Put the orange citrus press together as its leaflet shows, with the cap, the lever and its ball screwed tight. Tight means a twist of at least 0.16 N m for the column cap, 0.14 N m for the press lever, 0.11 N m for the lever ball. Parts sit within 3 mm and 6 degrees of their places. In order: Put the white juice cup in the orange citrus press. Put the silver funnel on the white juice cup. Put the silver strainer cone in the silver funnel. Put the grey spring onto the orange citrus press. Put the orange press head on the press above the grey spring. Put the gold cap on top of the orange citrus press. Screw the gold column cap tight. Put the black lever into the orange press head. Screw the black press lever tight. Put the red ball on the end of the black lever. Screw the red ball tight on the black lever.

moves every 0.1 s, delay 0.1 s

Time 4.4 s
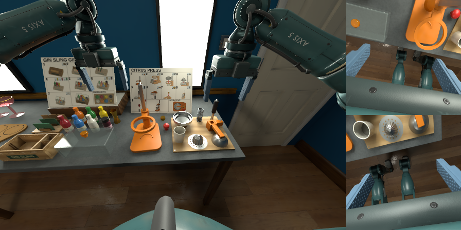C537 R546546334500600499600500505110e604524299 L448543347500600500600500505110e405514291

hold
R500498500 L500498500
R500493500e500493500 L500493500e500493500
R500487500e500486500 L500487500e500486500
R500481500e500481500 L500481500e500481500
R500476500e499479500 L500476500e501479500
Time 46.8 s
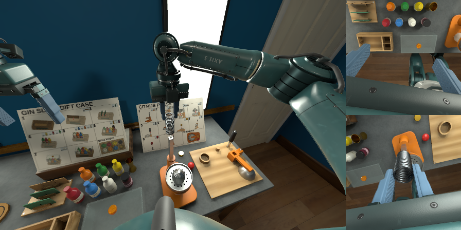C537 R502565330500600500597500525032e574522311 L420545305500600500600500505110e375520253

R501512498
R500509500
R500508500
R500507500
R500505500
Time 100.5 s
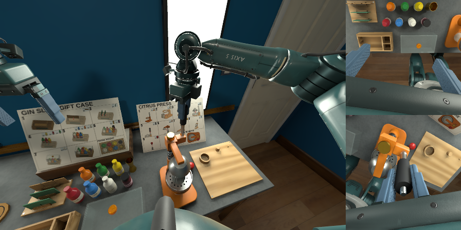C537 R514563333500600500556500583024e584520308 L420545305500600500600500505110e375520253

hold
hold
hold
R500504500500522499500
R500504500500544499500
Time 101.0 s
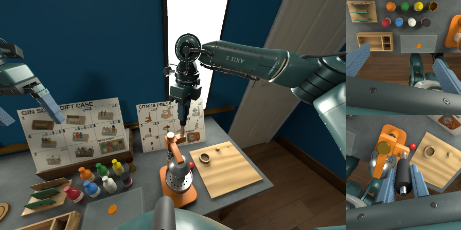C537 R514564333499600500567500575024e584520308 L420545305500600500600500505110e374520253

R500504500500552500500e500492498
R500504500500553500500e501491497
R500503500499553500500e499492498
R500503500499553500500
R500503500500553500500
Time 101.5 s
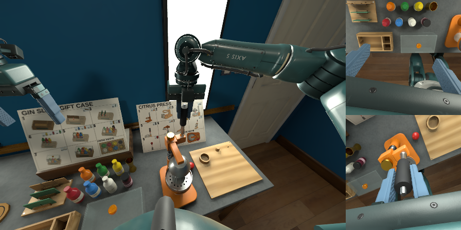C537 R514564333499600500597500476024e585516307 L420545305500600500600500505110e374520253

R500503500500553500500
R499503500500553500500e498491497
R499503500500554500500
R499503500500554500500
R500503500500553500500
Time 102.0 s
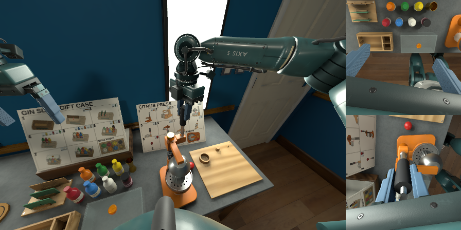C537 R514564333500600500541500409024e584511305 L420545305500600500600500505110e374520253

R500503500500553500500e498490496
R500503500500553500500
R499503500500553500500
R499503500500553500500
R499503500500553500500e496488496
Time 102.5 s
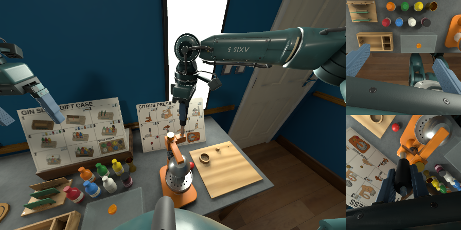C537 R514563333500600500447500415024e583506303 L420545305500600500600500505110e374520253

R499503500500553500500
R499503500500553500500
R500503500500553500500
R500503500500553500500e495487494
R500503500500554499500
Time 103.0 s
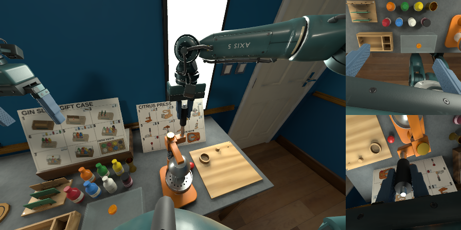C537 R514564333499600500400499509024e582500300 L420545305500600500600500505110e374520253

R499503500500554499500
R500503500500553499500
R500503500500553500500
R500503500500553500500e491486491
R500503500500553499500
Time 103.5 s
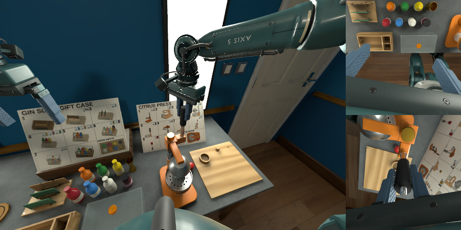C537 R514564333499600500444500583024e578493296 L420545305500600500600500505110e374520253

R500503500500550499500
R500503500500532499500
hold
hold
hold
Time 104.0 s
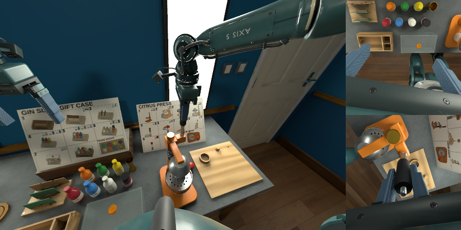C537 R514564333500600500489500599024e576489294 L420545305500600500600500505110e375520253

R500503500500500499515
R500503500500500499513
hold
R500501500
R500500500500488500500
R500500500500467500500
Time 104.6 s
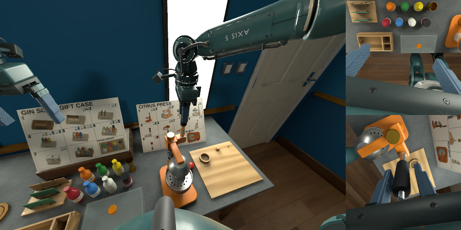C537 R514564333500600500482500598037e576490295 L420545305500600500600500505110e375520253

R500500500500452500500
R501500500500448500500
R501500500500447500500
R500500500500447500500e505511507
R499500500500447500500
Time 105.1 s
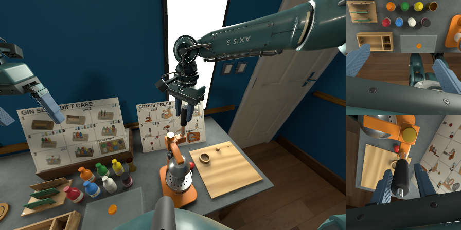C537 R514564333500600500414500551037e580497299 L420545305500600500600500505110e375520253

R500500500500447500500
R500501500500447500500
R500501500501447500500
R500500500501447499500e502509504
R500500500500447499500
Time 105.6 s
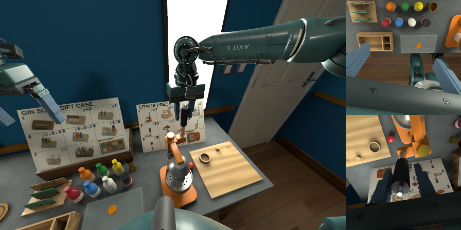C537 R514565333500600500411500454037e583504302 L420545305500600500600500505110e374520253

R500500500500447500500
R500500501500447500500
R500500500500447499500e501508504
R500500500500447499500
R500500500500447500500
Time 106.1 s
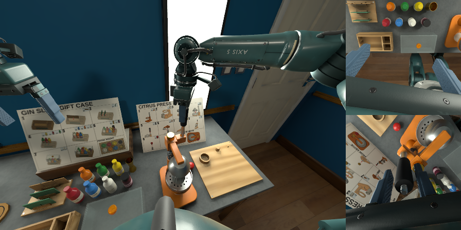C537 R514565333500600500491500400037e584510304 L420545305500600500600500505110e374520253

R500501500499447500500
R500500500500447499500e500508503
R500500500500447500500
R500500499500447500500
R500500500500447500500e500506502
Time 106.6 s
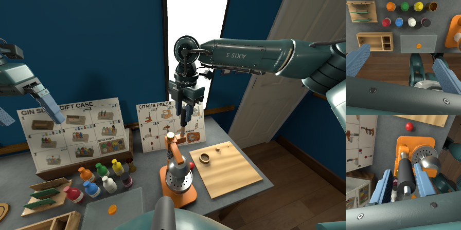C537 R514564333500600500585500447037e585515306 L420545305500600500600500505110e375520253

R500500500500447499500
R500500500500447499500
R500500500500459500500
R500500500500480500500
hold
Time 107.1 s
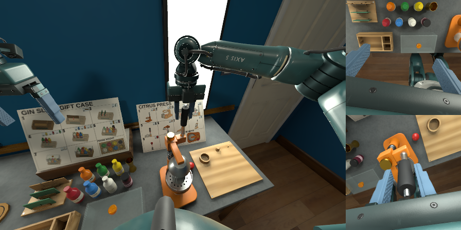C537 R514564333500600500598500522037e585518307 L420545305500600500600500505110e374520253

hold
R500500500500501500463
hold
R500500500500500500500
hold
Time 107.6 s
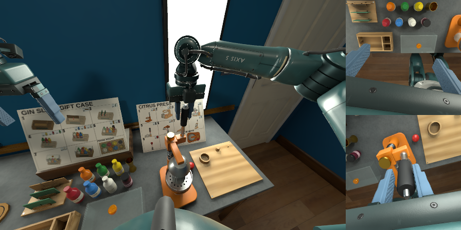C537 R514564333500600500598500522025e585518307 L420545305500600500600500505110e375520253

hold
hold
R500500500500513500500
R500500500500535500500e500493498
R500500500500550500500
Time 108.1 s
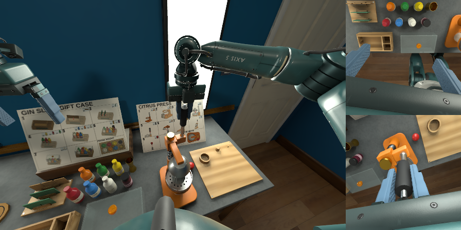C537 R514564333500600500600500498024e584517307 L420545305500600500600500505110e374520253

R500500500500554500500
R500501501500555500500e499490497
R500501501500556500500
R500500500500556500500
R500500500501555500500
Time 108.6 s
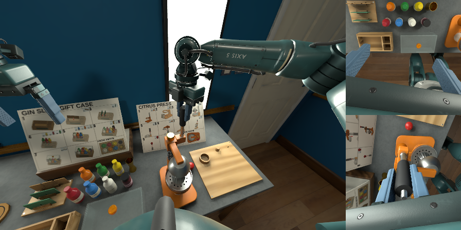C537 R514565333499600499549500413024e584513306 L420545305500600500600500505110e374520253

R499500500501555500500e498489496
R499500500500555500500
R499500500500556500500
R499500500500556500500e496488495
R500500500500555500500
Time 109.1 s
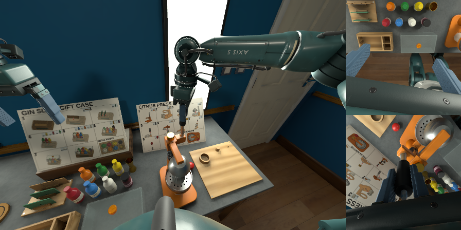C537 R514565333499600500448500414024e584507303 L420545305500600500600500505110e374520253

R500500501500555500500
R500500501500555500500
R500500501500555500500e494486495
R500500500500556500500
R500499500500556500500
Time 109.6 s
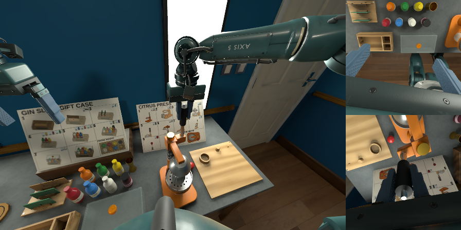C537 R514565333499600500400499501024e582500300 L420545305500600500600500505110e374520253

R500499500499555500500
R500499500499555500500e492485492
R500499500500555500500
R500499500500556499500
R500499500500543499500
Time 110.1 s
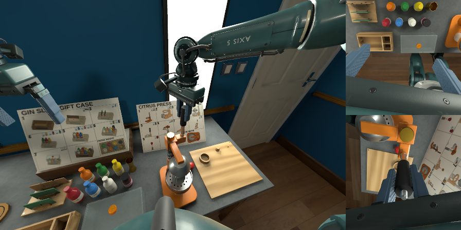C537 R514565333500600500458500591024e578493296 L420545305500600500600500505110e375520253

R501499500500520500500
R501499500500505500500
hold
hold
R500499500500500499514
R500499500500500499513
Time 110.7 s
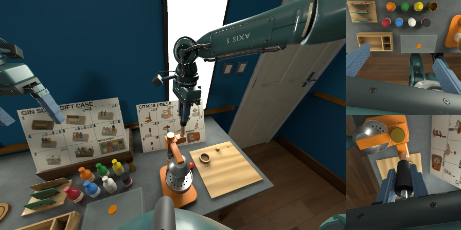C537 R514565333500600500468500595024e577492296 L420545305500600500600500505110e375520253

hold
hold
R500500500500487500500
R500500500500465500500
R501501500500450500500
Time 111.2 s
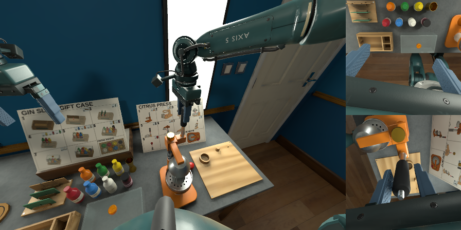C537 R514564333500600500454500589037e578494297 L420545305500600500600500505110e375520253

R501501500500446500500
R500500500500445500500
R500500500500444499500e504511506
R500500500500445499500
R500500500500445500500
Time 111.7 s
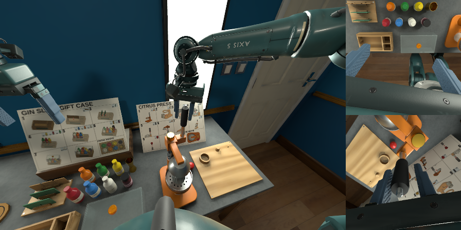C537 R514565333500600500400500496037e582501301 L420545305500600500600500505110e375520253

R500500500500445500500
R500500500500445500500e502509504
R500500500500445500500
R500500500500445500500
R500500500500444499500
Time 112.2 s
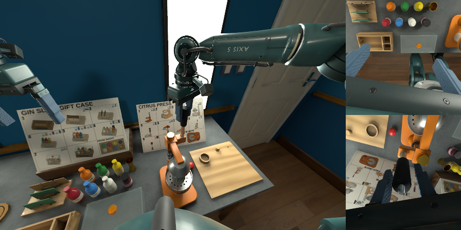C537 R514564333500600500444500417037e584507303 L420545305500600500600500505110e375520253

R500500500500444499500
R500500500500445500500e501508503
R500500500500445500500
R500500500500445500500
R500501500500445499500
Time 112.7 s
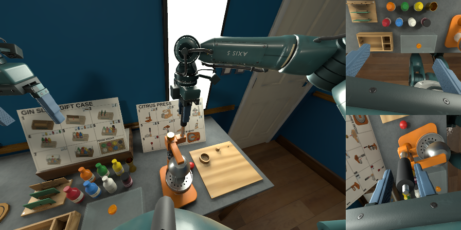C537 R514564333500600500545500410037e584513306 L420545305500600500600500505110e375520253

R500500500500445499500
R500500500500445500500e501506502
R500500500500445500500
R500500500500444500500
R500500500500457499500
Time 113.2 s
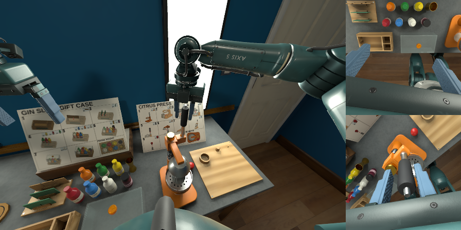C537 R514564333500600500600500504037e585517307 L420545305500600500600500505110e374520253

R500500500500480499500
R499500500500495500500
hold
R500500500500500500463
hold
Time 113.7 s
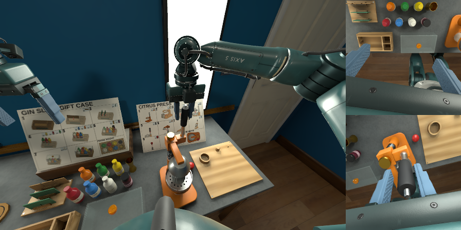C537 R514564333500600500597500522034e584518307 L420545305500600500600500505110e375520253

hold
R500500500
hold
hold
R500500500500513500500
R500500500500535500500e500493498
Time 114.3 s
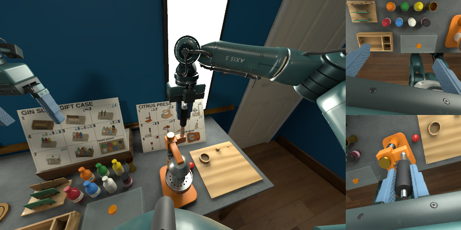C537 R514564333500600500599500515024e584518307 L420545305500600500600500505110e374520253

R500500500500550500500
R500500500500554500500
R500500500500555500500
R500500500500556500500e499489496
R500500500500556500500
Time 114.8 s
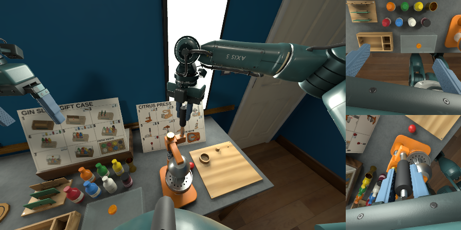C537 R514565333500600499574500432024e584514306 L420545305500600500600500505110e374520253

R499500500501555500500
R499500500500555499500
R499500500500555500500e497488496
R500500500500555500500
R499500500500556500500
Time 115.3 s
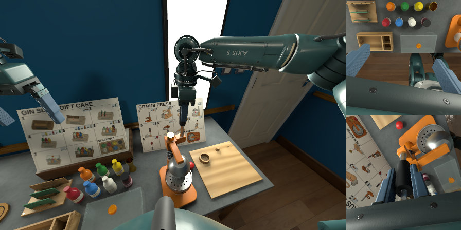C537 R514564333499600500478500402024e584508304 L420545305500600500600500505110e374520253

R499500500500555499500
R500500501500555499500e496487495
R500500501500555500500
R500500501500556500500
R500500500500556500500
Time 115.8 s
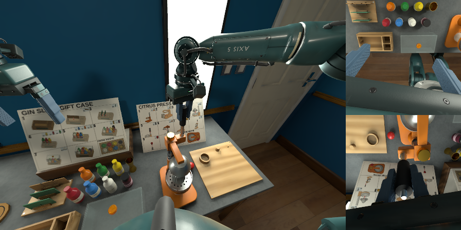C537 R514565333500600500405500470024e582502301 L420545305500600500600500505110e375520253

R500499500500556500500e494485493
R500499500500555500500
R500499500500555500500
R500499500500555500500
R500499500500555500500
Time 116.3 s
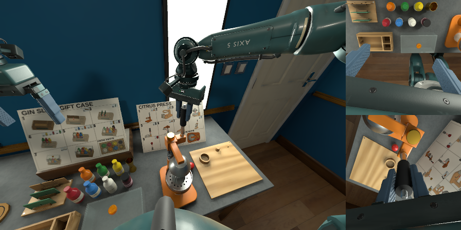C537 R514565333500600500426500568024e580495298 L420545305500600500600500505110e375520253

R500499500500543500500e492487492
R500499500500521500500
hold
hold
hold
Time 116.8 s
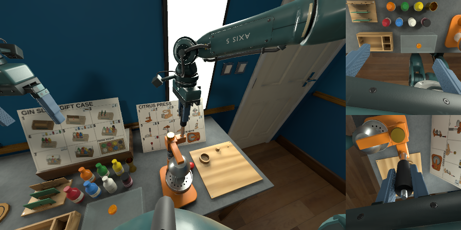C537 R514565333500600500467500595024e577492296 L420545305500600500600500505110e375520253

hold
R501498500
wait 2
R500498500500500499515
R500498500500500499513
hold
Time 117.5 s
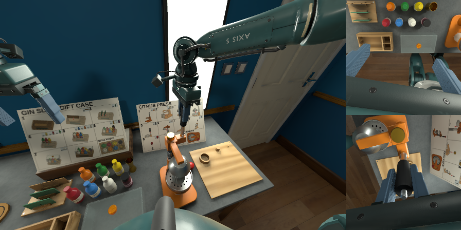C537 R514564333500600500467500595037e577492296 L420545305500600500600500505110e375520253

hold
R500501500499496500500
R500500500499477500500
R501500500500457500500
R501500500500447500500
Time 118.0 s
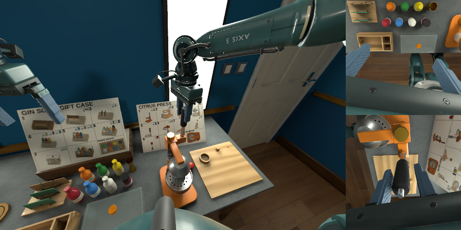C537 R514564333500600500438500578037e579495297 L420545305500600500600500505110e375520253

R500500500500445500500
R499500500500445500500
R500501500500445500500e504510505
R501501500500445500500
R500500500500445500500
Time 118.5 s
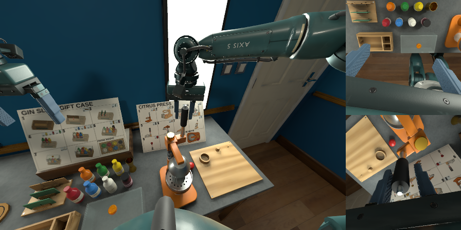C537 R514564333500600500401500486037e582502301 L420545305500600500600500505110e375520253

R500500500500445499500
R500500500501445500500
R500500500500445500500
R500500500500445500500e501509504
R499500501500445500500
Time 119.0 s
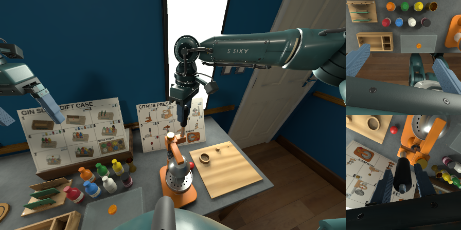C537 R514564333500600500472500404037e584508304 L420545305500600500600500505110e374520253

R500500500500445499500
R500500500500445499500
R500500500500445500500e501508503
R500500500500445500500
R500500500500445500500
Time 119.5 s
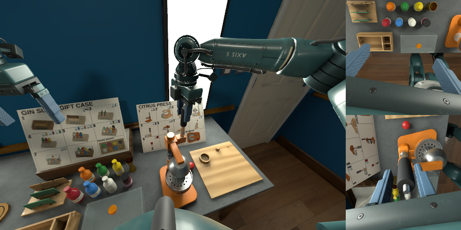C537 R514564333500600500569500428037e584513306 L420545305500600500600500505110e375520253

R500501500500445499500
R501500500500445499500e500506502
R500500500500445500500
R500500500500445500500
R500500500500445499500
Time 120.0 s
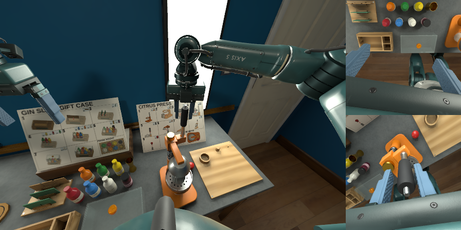C537 R514564333500600500597500523037e585518307 L420545305500600500600500505110e375520253

R500500500500449499500e498504502
R500500500500468500500
R500500500500489500500
hold
R500500500500500500463
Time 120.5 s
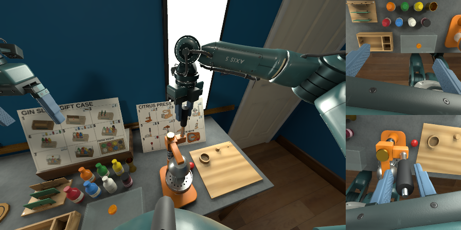C537 R514564333500600500581500558037e584520308 L420545305500600500600500505110e374520253

hold
hold
hold
R500500500500504500500
R500500500500523500500
